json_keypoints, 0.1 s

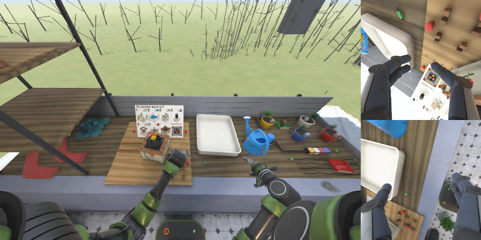R 372 -390 255, 37 -18 -91, -91 -29 -31, 124, tips 0 -71 145, 12 70 147, -12 70 147. L 526 -14 159, 55 -41 -73, 4 89 -46, 41, tips 0 30 145, 12 -29 147, -12 -29 146. Base. Head 0 46. Camera 113 -1 928, 70 0 -72, 0 -100 0
{"right": {"points": [327.7, -368.4, 364.2, 437.1, -368.9, 277.0, 306.7, -411.0, 232.6], "thumb": [0.0, -71.2, 145.3], "index": [11.5, 70.0, 146.8], "middle": [-11.5, 69.7, 146.9]}, "left": {"points": [459.8, 34.8, 246.4, 527.3, 13.1, 144.8, 524.8, -41.1, 173.2], "thumb": [0.0, 29.7, 145.5], "index": [11.5, -28.6, 146.6], "middle": [-11.5, -28.7, 146.4]}, "base": [0.0, 0.0, 0.000], "head": [-0.001, 0.798]}

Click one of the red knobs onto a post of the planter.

{"right": {"points": [327.7, -368.4, 364.1, 437.0, -369.0, 276.9, 306.9, -411.1, 232.6], "thumb": [0.0, -71.2, 145.4], "index": [11.5, 69.9, 146.8], "middle": [-11.5, 69.6, 146.9]}, "left": {"points": [480.5, -9.3, 226.0, 533.3, -14.0, 114.0, 511.6, -71.2, 123.2], "thumb": [0.0, 29.9, 145.5], "index": [11.5, -29.4, 146.5], "middle": [-11.5, -29.0, 146.5]}, "base": [0.0, -0.2, 0.000]}
